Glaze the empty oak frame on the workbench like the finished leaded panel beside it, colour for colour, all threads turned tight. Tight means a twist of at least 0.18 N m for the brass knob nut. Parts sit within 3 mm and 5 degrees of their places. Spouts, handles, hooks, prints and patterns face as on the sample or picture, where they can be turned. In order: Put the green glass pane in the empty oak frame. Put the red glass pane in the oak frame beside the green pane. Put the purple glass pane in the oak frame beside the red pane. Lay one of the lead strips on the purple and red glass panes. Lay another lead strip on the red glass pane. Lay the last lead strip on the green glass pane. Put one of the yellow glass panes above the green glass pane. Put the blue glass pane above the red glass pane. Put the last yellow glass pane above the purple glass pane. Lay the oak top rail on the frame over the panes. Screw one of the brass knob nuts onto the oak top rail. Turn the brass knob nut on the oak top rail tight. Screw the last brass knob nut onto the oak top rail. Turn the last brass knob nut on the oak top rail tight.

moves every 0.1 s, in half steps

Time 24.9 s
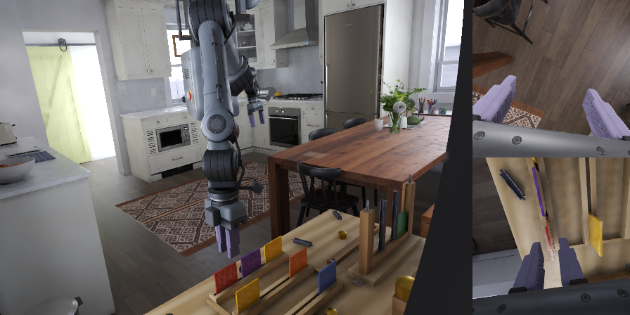C515 R487606414500600500565500424024e486472458 L527581708512599494442502419094e452488734

R484514494
hold
R500500500
hold
R500502500
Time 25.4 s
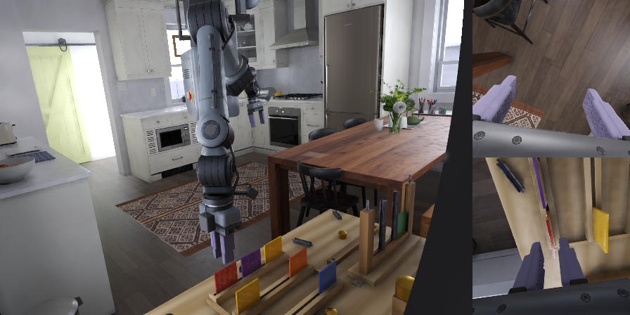C515 R485608413500600500565500424024e486474457 L527581707512599494442502419094e453488734

R503512500
R503524500500498500500
R501532501
R500532500
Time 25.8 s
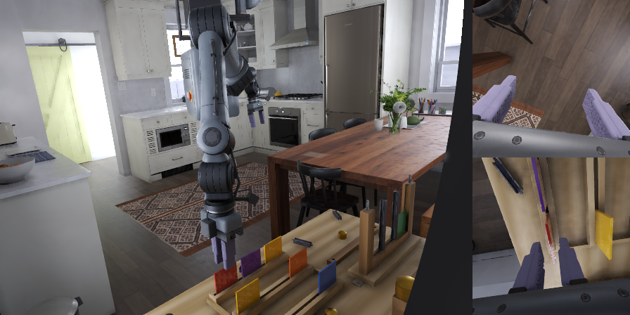C515 R485613413500600500566500424024e487477455 L527581707512599494442502419094e453488734

R500528500
R500522500
R500512500
hold
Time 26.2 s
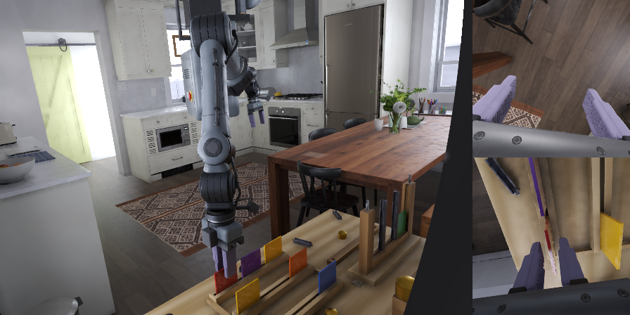C515 R485617413500600500566500424024e487481454 L527581707512599494442502419094e453488734

hold
R500500500500500500476
hold
hold
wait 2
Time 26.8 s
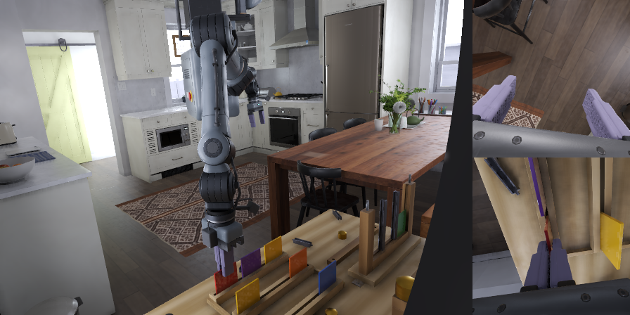C515 R485617413500600500566500424003e487481454 L527581707512599494442502419094e453488734

hold
R500498500
R500482500
R500460500
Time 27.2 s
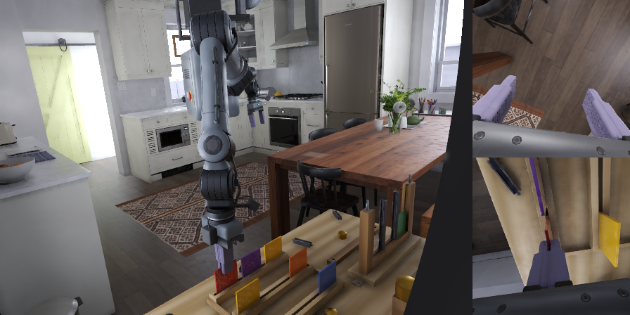C515 R485615414500600500566500424003e487480454 L527581708512599494442502419094e453488734

R499434499e490448523
R501414499e488434532
R504406501
R513406504
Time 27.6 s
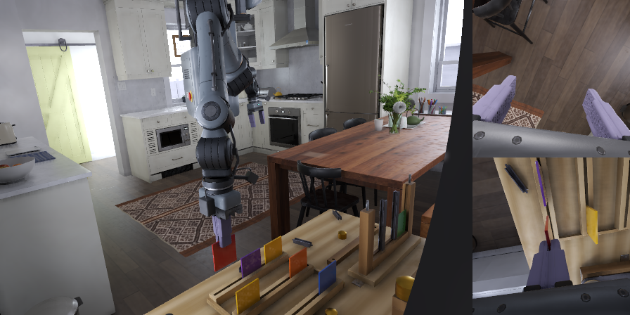C515 R486596414500600499566500424003e486466461 L527581707512599494442502419094e453488734

R533414508
R556426513
R579448520
R595466523e525474517
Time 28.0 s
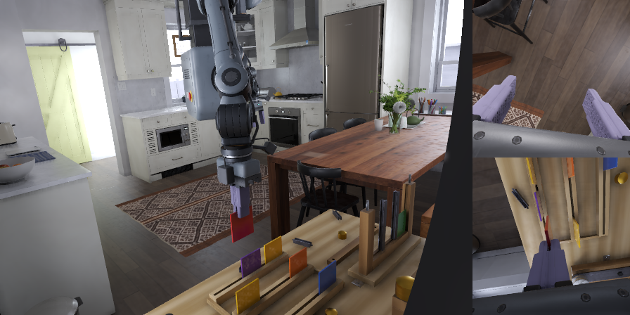C515 R500582417500600500566500425003e490454469 L527581707512599494442502419094e453488734

R601476526e525484511
R601478526e527488508
R601480526
R602480524
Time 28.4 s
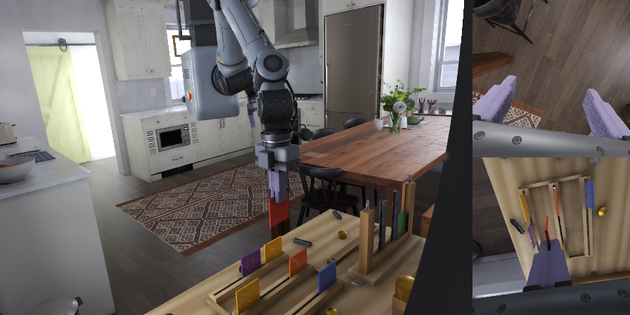C515 R522577423500600500566500424003e496450471 L527581707512599494442502419094e453488734

R602480524
R602480524
R601480526
R601480526
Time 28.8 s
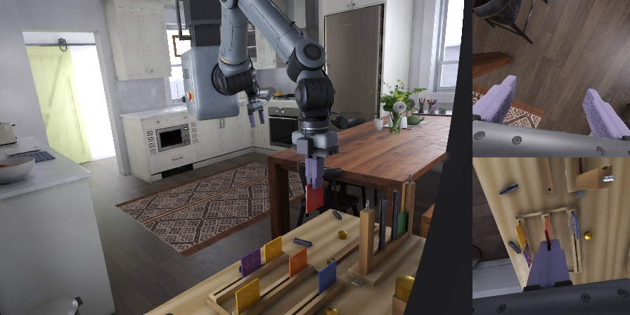C515 R545572428500600500565500424003e505450472 L527581707512599494442502419094e453488734

R602480524
R602480524
R601482526
R601484526
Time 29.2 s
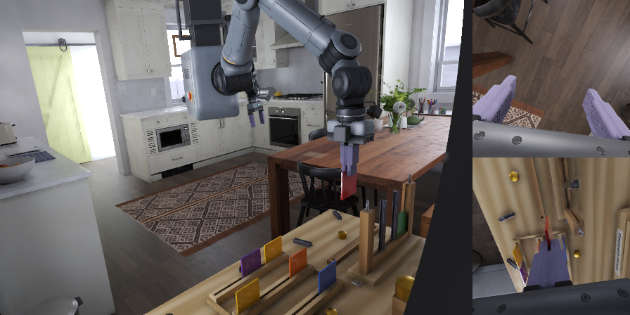C515 R567568434500600500565500424003e515451472 L527581707512599494442502419094e453488734

R603488526
R602492524
R592500523
R580506521
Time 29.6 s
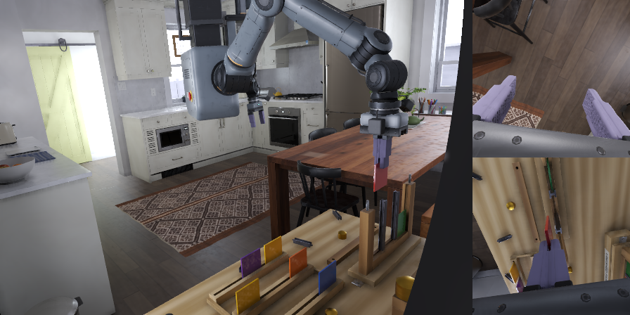C515 R588567439499600500565500424003e528456473 L527581707512599494442502419094e453488734

R553514513
R524522506
R507518501
hold
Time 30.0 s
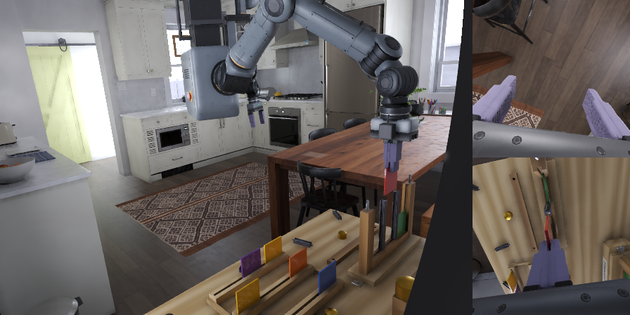C515 R593571441500600500565500424003e534460473 L527581708512599494442502419094e453488734

hold
hold
R500508500
R500516500500502500500
R499520501
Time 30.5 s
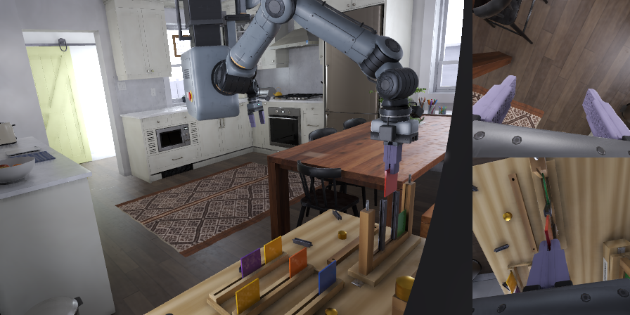C515 R593573441500600500565500424003e534461472 L527581707512599494442502419094e453488734

R500524500500500500500
R500536500
R500550500
R500560500
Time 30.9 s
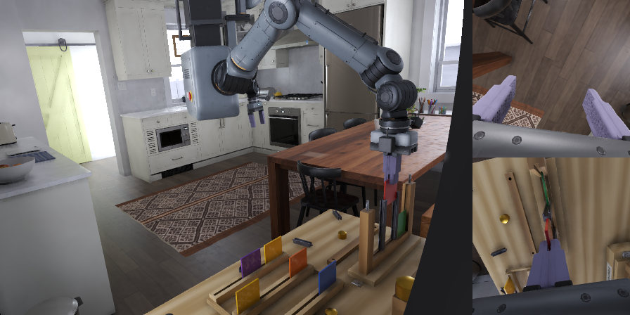C515 R593580441500600500565500424003e536466470 L527581707512599494442502419094e453488734

R500564500
R500564500
R500564500
R499566501
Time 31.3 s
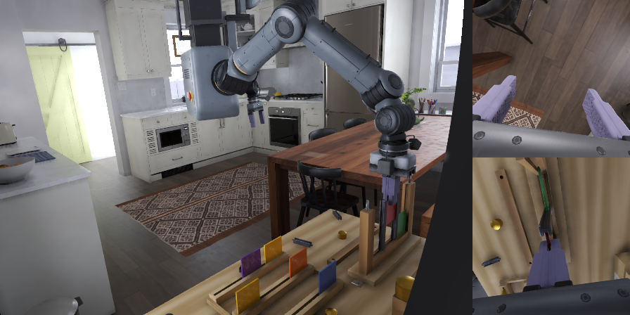C515 R593595441499600500565500424003e540475467 L527581707512599494442502419094e453488734

R500564500
R500554500
R500544500
R500530500
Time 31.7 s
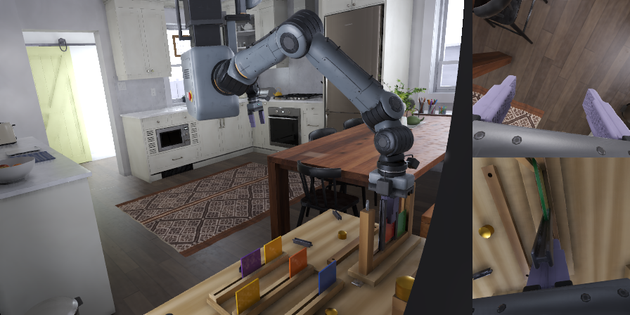C515 R593607441500600500565500424003e542484465 L527581707512599494442502419094e453488734

R500522500
hold
R500502500
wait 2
R500500500500500500521
hold
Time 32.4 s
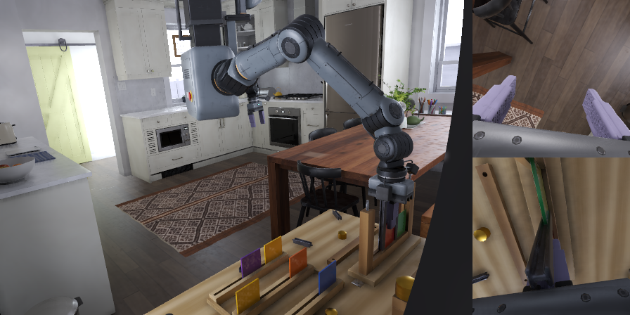C515 R593610441500600500565500424003e543486465 L527581707512599494442502419094e453488734

hold
hold
hold
hold
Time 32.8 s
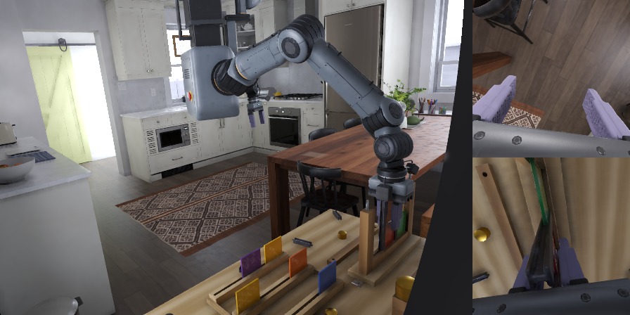C515 R593610441500600500565500424024e543486465 L527581707512599494442502419094e453488734

R500490500
R500472500
R500448500
R500424500
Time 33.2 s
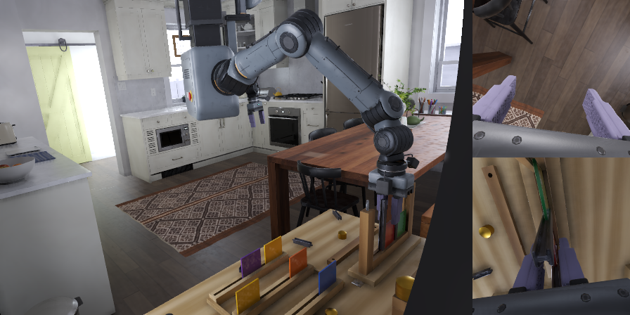C515 R593604441500600500565500424024e541481465 L527581708512599494442502419094e453488734

R499412499500504500500
R493410499501510501500
R473426497501526501500
R449454491500550500500
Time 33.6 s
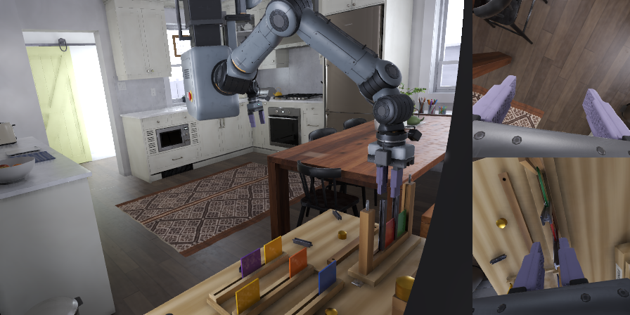C515 R591585440500600500557500418024e535468468 L527581707512599494442502419094e452488734

R427480488500566503500
R420494490501572501500
R419498489500572500500
R417500487500570500500
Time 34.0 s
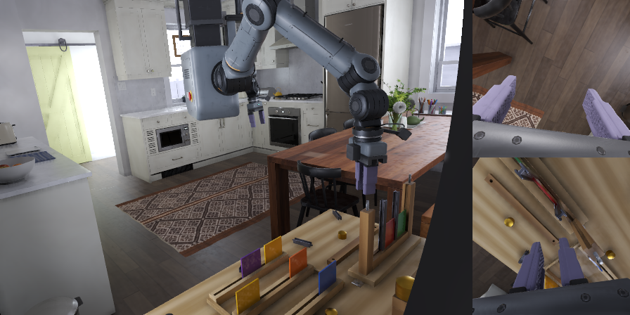C515 R574582438500600500508500400024e520464464 L527581707512599494442502419094e452488734

R420500487500570500500
R419500489500572503500
R417500487500572503500
R420502487500570500500
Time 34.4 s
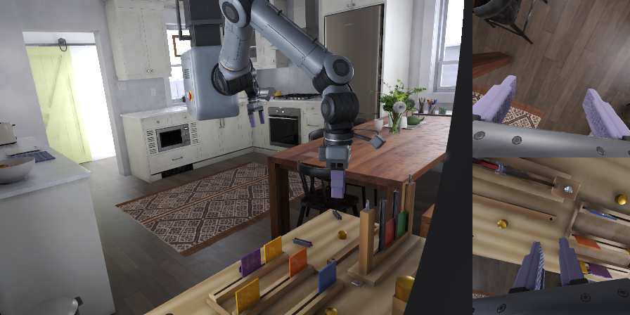C515 R556582435499600500455500411024e506461463 L527581707512599494442502419094e452488734

R421504489500570500500
R421508489500572500500
R423512490500572500500
R424518488500572500500
